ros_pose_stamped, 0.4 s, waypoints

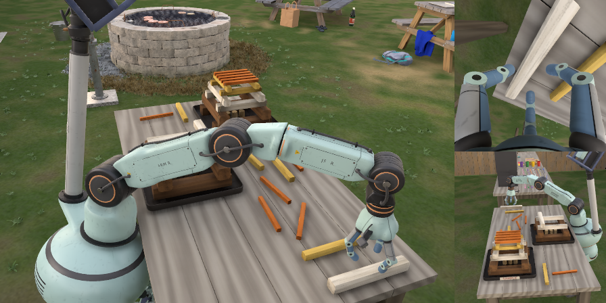R 430 -538 68, 5 -8 -100, 26 96 -7, 59, tips 0 -38 146, 33 19 147, -32 19 146. Base. Camera -246 -858 763, 49 70 -52, 82 -57 2
pose: {position: {x: 0.4303, y: -0.5385, z: 0.0682}, orientation: {x: 0.132, y: 0.990, z: -0.038, w: 0.030}}
gripper: {position: 0.0592}
thumb: {thumb_x: 0.0000, thumb_y: -0.0376, thumb_z: 0.1464}
index: {index_x: 0.0327, index_y: 0.0190, index_z: 0.1465}
middle: {middle_x: -0.0322, middle_y: 0.0189, middle_z: 0.1461}
base: {forward: 0.0000, left: 0.0000, turn_left: 0.000}

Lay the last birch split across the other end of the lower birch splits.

pose: {position: {x: 0.4391, y: -0.5397, z: 0.0262}, orientation: {x: 0.133, y: 0.990, z: -0.040, w: 0.031}}
gripper: {position: 0.0456}
thumb: {thumb_x: 0.0000, thumb_y: -0.0286, thumb_z: 0.1464}
index: {index_x: 0.0252, index_y: 0.0145, index_z: 0.1465}
middle: {middle_x: -0.0252, middle_y: 0.0144, middle_z: 0.1461}
base: {forward: -0.0006, left: -0.0002, turn_left: 0.000}
